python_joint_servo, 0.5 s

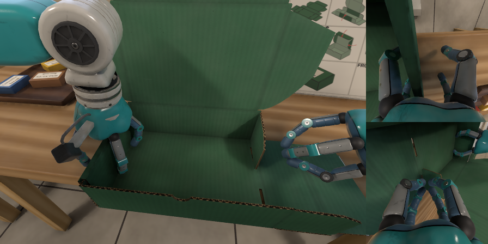R joints 31 62 -61 118 83 -29 10, 360 -145 820, 18 76 -62, 79 27 56, 13, tips 0 -13 123, 13 0 123, 0 14 124, -13 0 123. L joints 51 38 -70 110 57 -96 32, 357 172 780, 1 15 -99, -69 72 10, 75, tips 0 44 123, 44 0 123, 0 -45 123, -44 0 123. Torso joints 449. Base. Head 7 42. Camera 158 9 1049, 74 9 -67, 12 -99 0
right.servo_j([0.536, 1.088, -1.061, 2.053, 1.443, -0.500, 0.173])
right.gripper.move(0.013)
right.move_thumb(0.000, -0.013, 0.123)
right.move_index(0.013, 0.000, 0.123)
right.move_middle(0.000, 0.014, 0.124)
right.move_ring(-0.013, 0.000, 0.123)
left.servo_j([0.884, 0.670, -1.222, 1.925, 0.987, -1.670, 0.558])
left.gripper.move(0.075)
left.move_thumb(0.000, 0.044, 0.123)
left.move_index(0.044, 0.000, 0.123)
left.move_middle(0.000, -0.045, 0.123)
left.move_ring(-0.044, 0.000, 0.123)
torso.move(0.449)
base.move(0.000, 0.000, 0.000)
head.move(0.122, 0.731)

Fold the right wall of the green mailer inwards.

right.servo_j([-0.009, 1.246, -0.718, 2.097, 2.105, -0.516, -0.633])
right.gripper.move(0.012)
right.move_middle(0.000, 0.013, 0.123)
left.servo_j([0.878, 0.654, -1.247, 1.886, 0.963, -1.672, 0.562])
left.gripper.move(0.079)
left.move_thumb(0.000, 0.044, 0.124)
left.move_index(0.041, 0.000, 0.124)
left.move_middle(0.000, -0.048, 0.125)
